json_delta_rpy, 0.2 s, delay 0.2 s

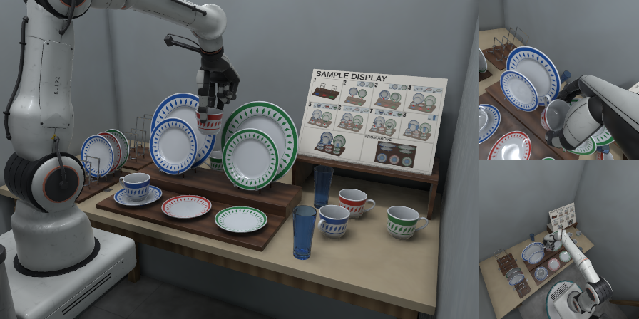R 617 -61 1045, -16 2 -99, 97 17 -15, 72, tips 21 18 177, 34 111 178, 9 112 178, -14 61 80, -31 59 73. Base. Camera -470 -672 1367, 85 40 -35, 43 -90 1

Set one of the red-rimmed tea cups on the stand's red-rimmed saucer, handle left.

{"arm": {"position": {"x": -29.8, "y": 2.6, "z": -38.2}, "rotation": {"roll": -0.7, "pitch": -0.1, "yaw": 4.4}, "grip": 0.42}}
